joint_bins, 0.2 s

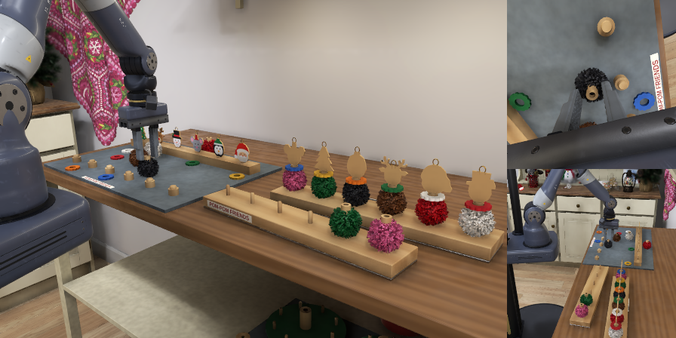R joints -4 39 97 0 44 -67, 474 30 67, 0 0 -100, -94 34 1, 30. Torso joints 518. Base. Camera -386 -686 348, 86 42 -29, 43 -90 -3

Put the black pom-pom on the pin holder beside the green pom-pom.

128 129 127 128 131 128 63 128 128 128 128
